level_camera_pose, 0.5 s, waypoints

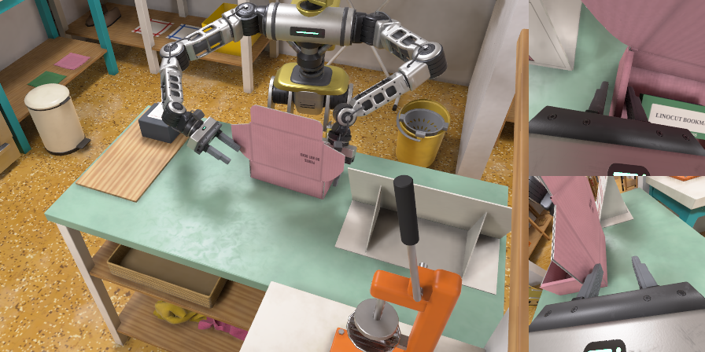R -121 929 1074, 81 43 -40, -44 0 -90, 52. L 175 1029 1055, -19 90 -40, -90 0 43, 31. Base. Camera 1062, -2 69 72, 100 2 0
R470732519581543460456500410052 L544757514481590460410500543031 B500500500

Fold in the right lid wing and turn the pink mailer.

R470732520581543460456500410052 L544757514481590460410500543000
